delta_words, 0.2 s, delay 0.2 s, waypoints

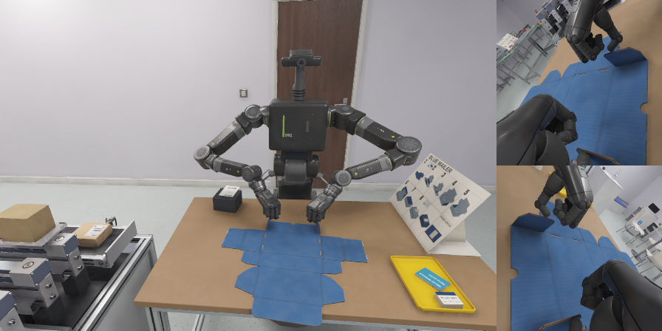R 92 667 1014, 5 100 -7, 64 -9 -77, 5, tips 16 20 106, 20 38 69, 6 44 74, -10 40 66, -22 39 60. L 257 667 984, -8 100 -5, 87 9 48, 5, tips 17 -21 106, 20 -37 68, 6 -44 74, -10 -41 66, -21 -39 60. Base. Camera 727, -1 37 93, 100 3 0

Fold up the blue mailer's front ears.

R right 15 down 26 near 5 tipaway 0 open 3t500497501i500500500m500500500r500500500l501500499 L left 16 down 25 away 5 ccw 1 open 3t499503501i500500500m500500499r500500499l500500499 B500500500
